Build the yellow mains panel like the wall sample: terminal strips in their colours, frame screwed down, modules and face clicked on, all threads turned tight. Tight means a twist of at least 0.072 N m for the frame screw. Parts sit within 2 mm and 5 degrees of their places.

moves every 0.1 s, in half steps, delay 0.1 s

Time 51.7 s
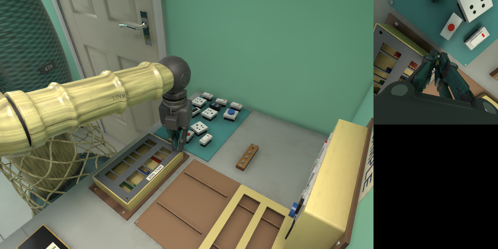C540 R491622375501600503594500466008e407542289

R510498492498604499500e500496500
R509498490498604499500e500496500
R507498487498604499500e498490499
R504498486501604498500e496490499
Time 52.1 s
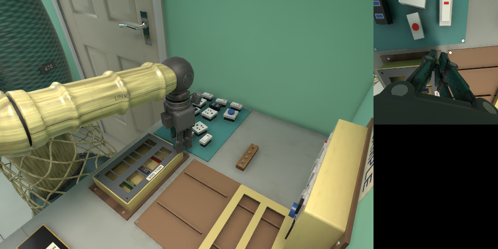C540 R493622373502600501543500410008e408542290

R500498485499604498500e495496497
R497498487498604499500e495492497
R495498488500606500500e495494497
R493498488500606500500e495496497
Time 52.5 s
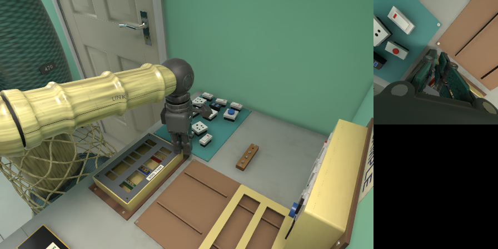C540 R493622370503600499477500403008e407540289

R488498491500604500500e493490496
R487498493500604500500e493490496
R485498494500602500500e493492496
R484498498498600499500e495496497
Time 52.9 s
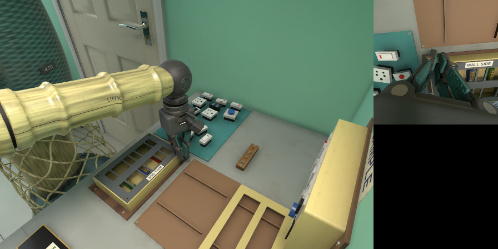C540 R491622367501600498410500455008e405539288

R485498500498592499500e495496497
R487500503500576500500e497500497
R491500502502554501500
R495500503502526501500
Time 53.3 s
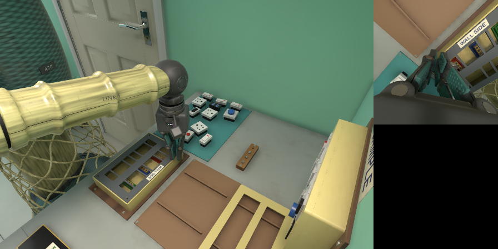C540 R489622367500600497401501512007e404538287

hold
hold
R504498501499474502510
R508498502499446502508e505504503
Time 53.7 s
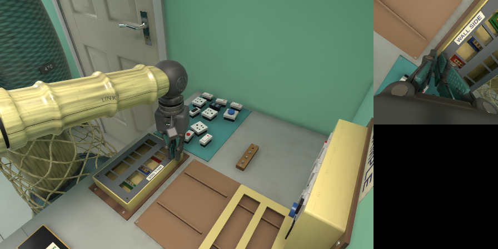C540 R488622367500600497402500522007e404537287

R512496503500422500500e502506501
R514496504500408500500e502504501
R513496505500400500500e505504503
R512498509500398500500e505504503
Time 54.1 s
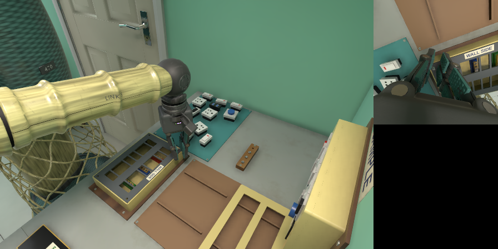C540 R491621367501600497407500462016e405538288

R512500509500396500500e505504503
R510500511500396500500e507510504
R507500514500396500500e507510504
R504500516500396500500e505504503
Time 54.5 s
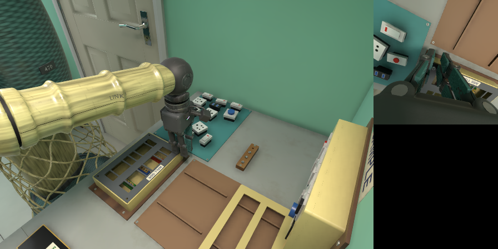C540 R493621370503600499461500408016e406539289

R502500517500398500500e505504503
R500498516500396500500e505506503
R496500515500396500500e505508503
R492500514500396500500e502508501
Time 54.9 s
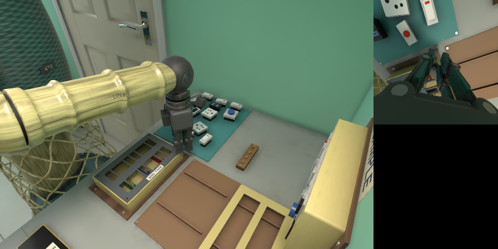C540 R493621373503600501536500407016e407541289

R489500512500396500500e500504500
R487500509500396500500e500506500
R485500509500396500500e500506500
R484500506500396500500e497504497
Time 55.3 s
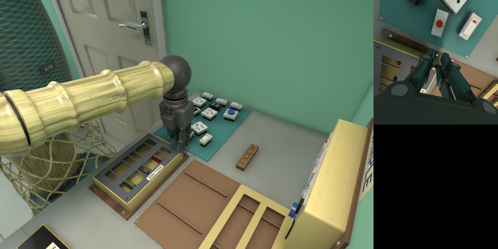C540 R491621375501600503591500459016e407542289

R485500502500396500500e497506497
R486500498499396502500e497504497
R486500496499396502500e493502494
R487500493500396500500e491502494
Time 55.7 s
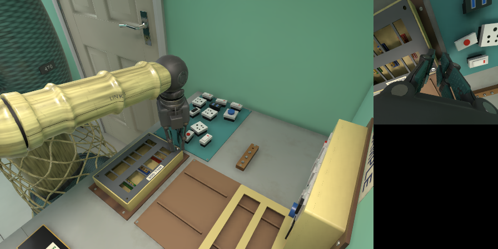C540 R488622376499600502594500535016e407543288

R488498491500396500500e491500494
R488500489500398500500e491502494
R493502488500400500500e490506491
R495502486500402500500e493508494
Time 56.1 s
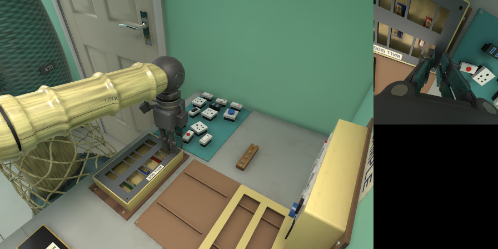C540 R485622373498600501543500590016e405543287

R498502485500400500500e495502497
R501502488499408502500e497502497
R503502490499424502500e500502500
R503502495500458500484
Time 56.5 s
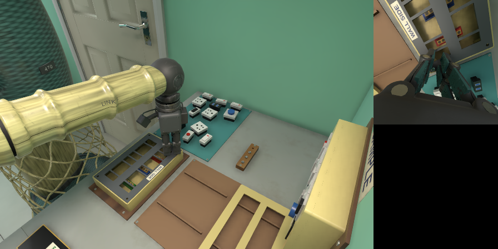C540 R485622370497600499475500597016e403544286

R498502501500508500500
R498502508500554500500e503498503
R496502514500582500500e507502506
R500502516500596500500e509504506
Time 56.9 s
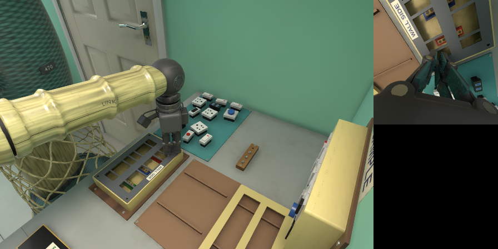C540 R485622371498600500489500599007e403544286

R502502517500602500500e509500506
R504500516500602500500e509500506
R507500514500602500500e509502506
R509500513502604501500e505500503
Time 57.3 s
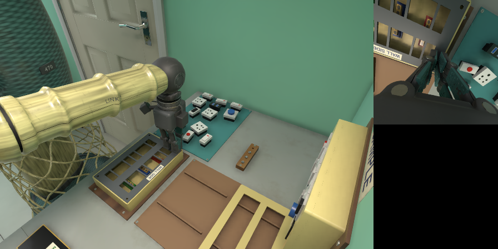C540 R486622374498600501559501581007e405544287

R512500511502604499500e507498506
R513500507501604498500e507496506
R515500506500604500500e505498503
R514500504500604500500e507496506
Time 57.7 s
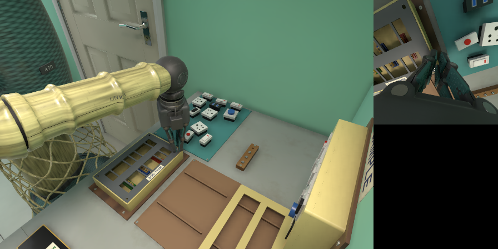C540 R489622375500600502599500516007e407543288

R515500500501604498500e503496503
R513500497501604498500e500496500
R512500495501604498500e500496500
R510500492501604498500e501496502
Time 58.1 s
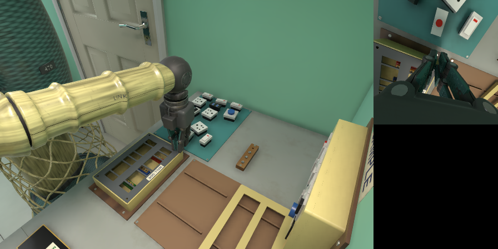C540 R492622375501600502581500442007e408542289

R509500490501602498500e498492499
R507500489501604498500e498494499
R504500486500606500500e497498497
R502500486501604498500e495498497
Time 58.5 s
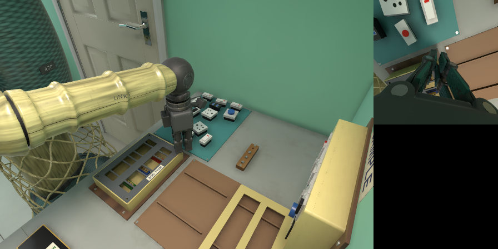C540 R493622372502600501527500404007e408541289

R497500487499604498500e495496497
R495500488498606499500e495494497
R492500490500604500500e495494497
R490500491500604500500e495496497
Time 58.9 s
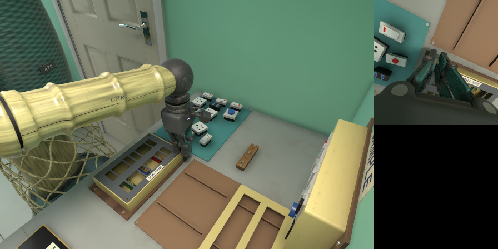C540 R493622369502600499451500413007e406540289

R487500493498604499500e495496497
R487500495498602499500e493492496
R486500498498600499500e493490496
R485500500499588498500e495496497
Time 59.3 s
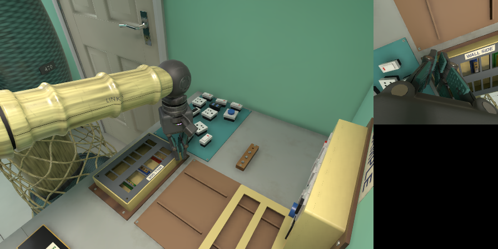C540 R490622367500600498404500471007e405539288

R489500501501570498500e495496497
R493500502500540500500e500500500
R498500501500516500500
hold
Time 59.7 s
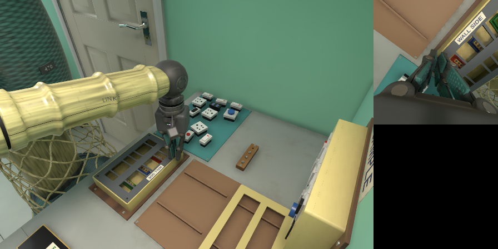C540 R488622367500600497402500522007e404538287

hold
R504500501499474502510
R508498500499446502508e503498503
R510498501500424500500e503502503
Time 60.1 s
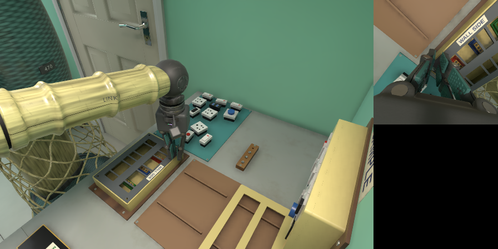C540 R489622367499600497401500511018e404538287

R512496501500408500500e505506503
R513496505500400500500e507508504
R514498510500398500500e507508504
R512500511500398500500e509504506
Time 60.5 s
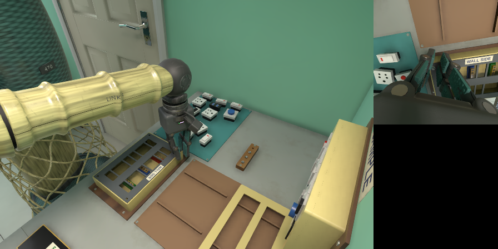C540 R491621368501600498416500445016e405539288

R509500513500396500500e509504506
R507500514500396500500e505504503
R504500516500396500500e505504503
R502500515500396500500e505506503
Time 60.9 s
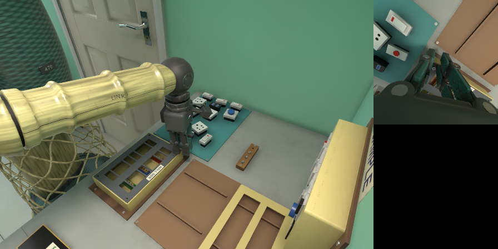C540 R493621371502600499478500402016e407540289

R498498516500394500500e505508503
R496500515500396500500e502506501
R492500514500398500500e502506501
R491500512500398500500e500502500
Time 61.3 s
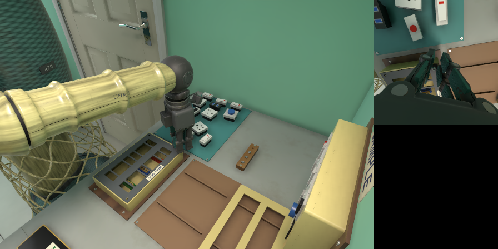C540 R493621374502600501554500416016e408541289

R487500509500396500500e497504497
R486500507500396500500e497506497
R484500504499396502500e495506495
R485500502499396502500e497502497
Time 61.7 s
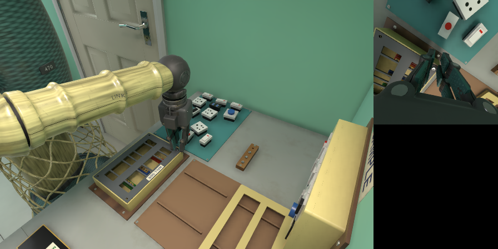C540 R490621376501600503597500477016e407542289

R485500500500396500500e493504494
R486500496500396500500e493508494
R487498493500396500500e495504497
R488500491500396500500e491502494
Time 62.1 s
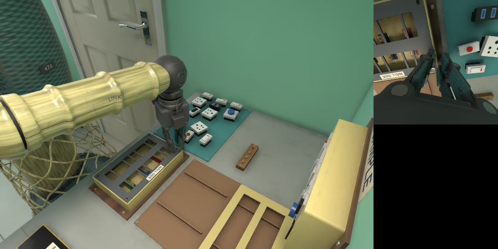C540 R487621375499600502585500553016e406543288

R490500489499400502500e490502491
R491502487499400502500e493504494
R495504488500400500500e495504497
R499504487500400500500e495500497
